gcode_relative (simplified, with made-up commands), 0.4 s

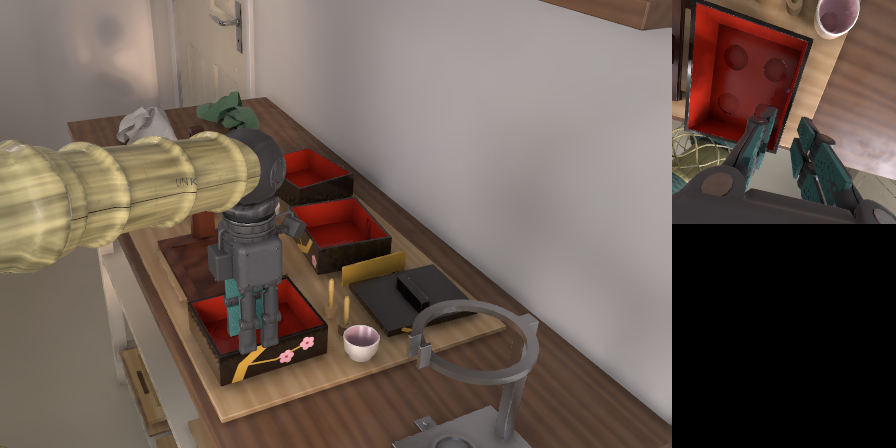R 617 -249 955, 0 0 -100, 24 -97 0, 30. Base. Camera 524 -967 1517, 23 84 -49, 97 -25 4

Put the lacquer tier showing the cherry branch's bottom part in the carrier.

G91 G1 X0.7 Y0.2 Z-35.8 A0.5 B0.1 C0.0 S30.0
